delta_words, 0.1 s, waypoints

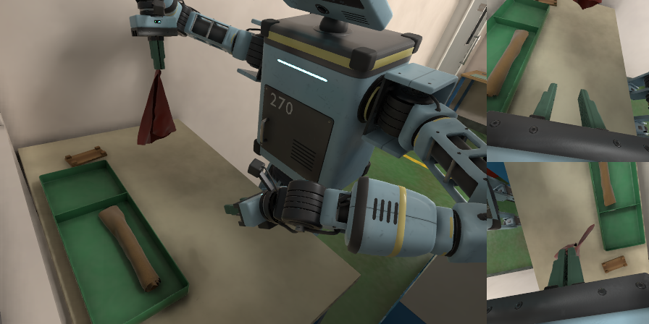R -201 245 801, 17 96 -20, -77 0 -64, 3. L 52 443 481, -48 64 60, 78 0 63, 36. Base. Camera 1465, 8 55 83, 99 -15 0

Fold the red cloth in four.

R right 40 up 20 near 60 tipnear 1 tipright 1 open 1 L left 10 up 15 away 10 tipaway 8 tipleft 7 open 5 B500499500
